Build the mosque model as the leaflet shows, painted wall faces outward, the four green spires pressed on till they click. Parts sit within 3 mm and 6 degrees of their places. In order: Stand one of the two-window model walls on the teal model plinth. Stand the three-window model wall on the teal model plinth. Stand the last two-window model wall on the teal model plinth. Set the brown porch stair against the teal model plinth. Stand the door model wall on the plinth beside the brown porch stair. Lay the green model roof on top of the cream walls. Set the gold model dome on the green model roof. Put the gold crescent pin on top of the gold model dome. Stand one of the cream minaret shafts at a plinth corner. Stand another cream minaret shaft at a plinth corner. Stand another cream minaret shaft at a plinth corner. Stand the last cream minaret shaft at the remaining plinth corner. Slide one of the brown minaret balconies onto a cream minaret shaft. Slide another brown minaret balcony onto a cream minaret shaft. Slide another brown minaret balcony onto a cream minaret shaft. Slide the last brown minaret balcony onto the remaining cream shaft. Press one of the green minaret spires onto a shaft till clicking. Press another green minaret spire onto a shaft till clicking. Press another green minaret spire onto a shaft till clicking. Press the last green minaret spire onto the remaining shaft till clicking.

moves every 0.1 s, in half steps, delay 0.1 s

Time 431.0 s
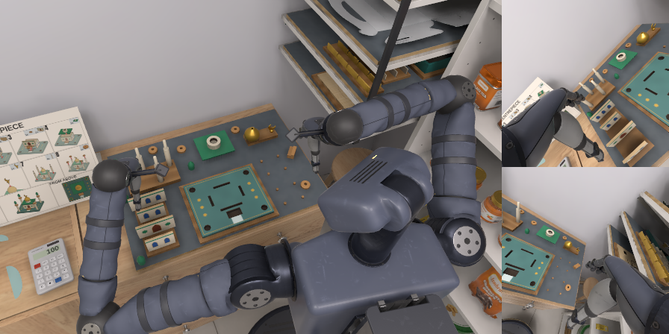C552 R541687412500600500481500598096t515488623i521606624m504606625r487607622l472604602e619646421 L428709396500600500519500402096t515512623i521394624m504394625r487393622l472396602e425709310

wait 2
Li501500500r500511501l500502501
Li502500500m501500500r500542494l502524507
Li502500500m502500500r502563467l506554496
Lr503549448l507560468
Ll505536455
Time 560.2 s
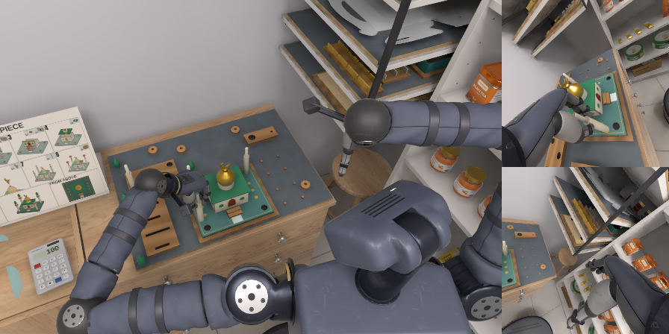C552 R557657386500600500547500588096t515488623i521606624m504606625r487607622l472604602e626612356 L471731395503600504428505431010t516468624i523443626m506443626r490457556l478458551e422695306

L505526496t499490497
Lt498492498i500503499m500506497
hold
Lt499492498
hold
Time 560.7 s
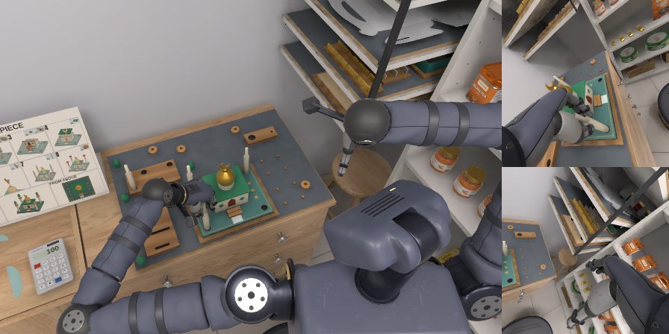C552 R557657386500600500547500588096t515488623i521606624m504606625r487607622l472604602e626612356 L471734395504600504427506432010t515468625i524443625m506443625r490457556l478458551e422695305

L501502502498500501500
L502506504
L504510503499500503500
L503510501
L500510500
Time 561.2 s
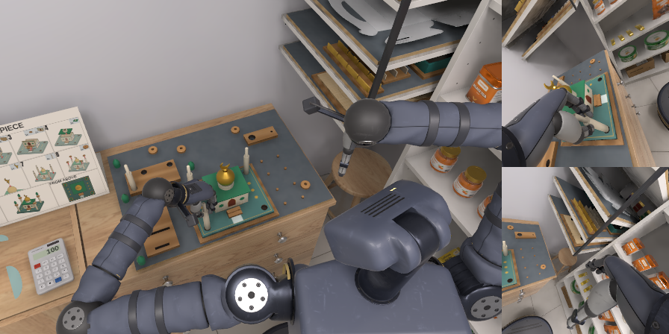C552 R557657386500600500547500588096t515488623i521606624m504606625r487607622l472604602e626612356 L472736395503600503427504432010t515468625i524443625m506443625r490457556l478458551e422694306

L500512500
L500512500
L500510500
L500508500
hold
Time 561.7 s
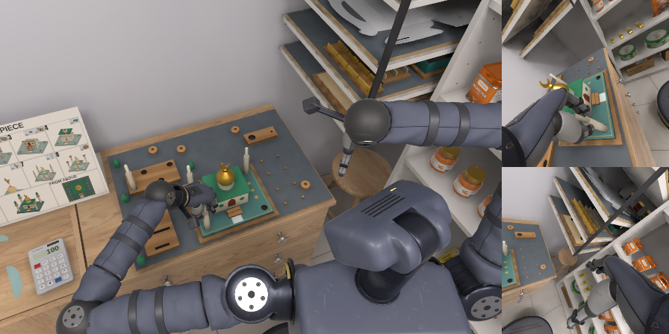C552 R557657386500600500547500588096t515488623i521606624m504606625r487607622l472604602e626612356 L472738395503600503427504432010t515468625i524443625m506443625r490457556l478458551e422694306

Lt500489497i499503499m500507497
Lt501488497
L500500500i499504499
L500500500
Li499504498m499508496
hold
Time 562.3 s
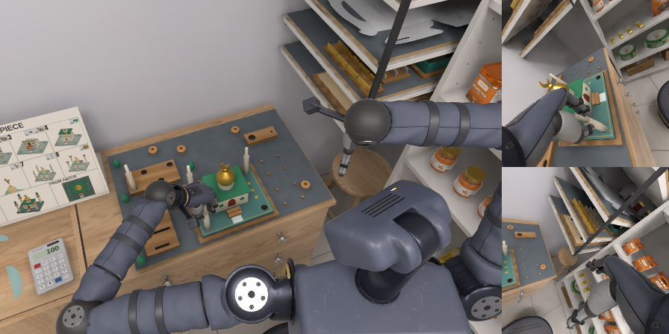C552 R557657386500600500547500588096t515488623i521606624m504606625r487607622l472604602e626612356 L472738395503600503427504432010t515468625i524443625m506443625r490457556l478458551e422694306

hold
Lt500494499i500502500m500504499
Lt501500500i500500501m501500500
Lt500501500i500499500m500498500
Lt500503500i500497500m500497500
Lt500503500i500496500m500496500
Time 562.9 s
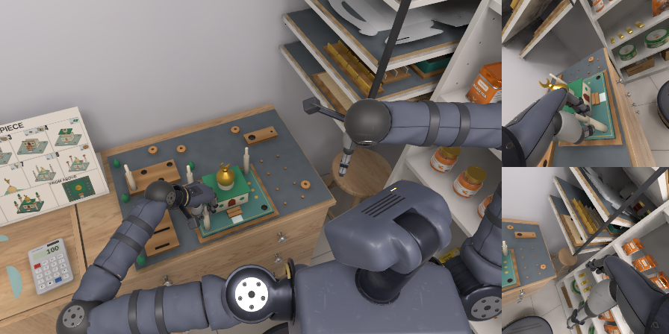C552 R557657386500600500547500588096t515488623i521606624m504606625r487607622l472604602e626612356 L472739395503600503427504432015t515471625i524441626m507440625r490457556l478458551e422694306

Lt500507500i500491500m500491500r500501502l500501501
Lt500505500i500491500m500491500r500503503l501503503
Lr500502506l500501504
Lt500500499r500501504l500501503
hold
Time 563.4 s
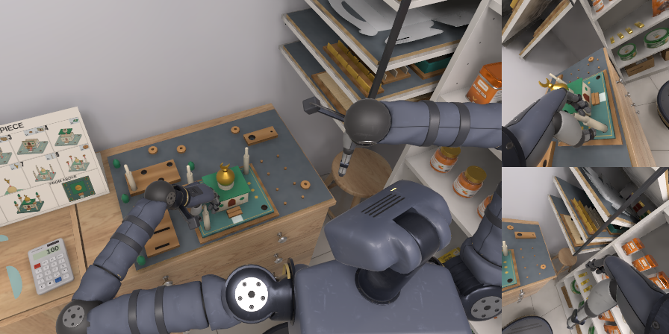C552 R557657386500600500547500588096t515488623i521606624m504606625r487607622l472604602e626612356 L472739395503600503427504432030t515476625i524431626m507431625r490460561l478460555e422694306

Lr500500502l500500503
hold
L500488500r500500502l501499503
L500470500r500500502l501500502
L500448500r500500502
L498426501r500500502
